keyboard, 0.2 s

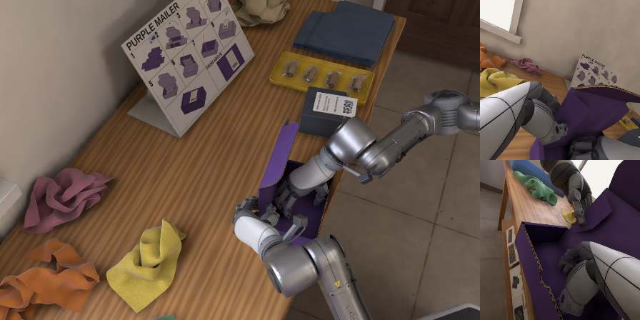R 148 1034 706, -1 100 1, -95 -1 -31, 63, tips 12 11 134, 25 91 135, 6 91 135, -11 91 131. L 45 938 646, 28 50 82, 95 -1 -32, 8, tips 17 -39 133, 25 -62 135, 7 -63 134, -12 -61 132. Base. Camera 1832, -1 77 64, 100 1 0

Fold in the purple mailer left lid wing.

R> thumb 0 -1 1 index 0 -1 0 L> x8 thumb 0 -2 -1 index -1 3 -1 middle 0 1 -1 ring 0 2 0
